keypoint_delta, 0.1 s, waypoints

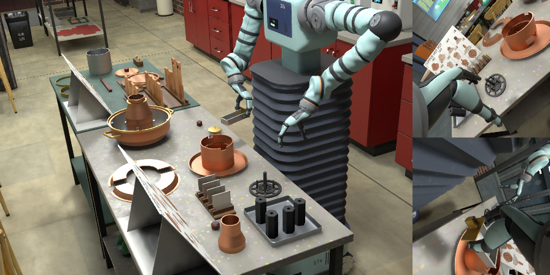R 86 792 1832, -23 96 -19, 61 -1 -80, 37, tips 12 13 104, 18 62 105, 3 63 106. L 240 779 1540, 0 100 0, 92 0 39, 81, tips 13 10 103, 18 -89 104, 3 -89 105. Base. Camera 1687, -3 44 90, 100 7 0

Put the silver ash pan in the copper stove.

R516497477508500492485500512t501523495i499486497m500491498 L516504489501500500501501499t500500500 B500499500
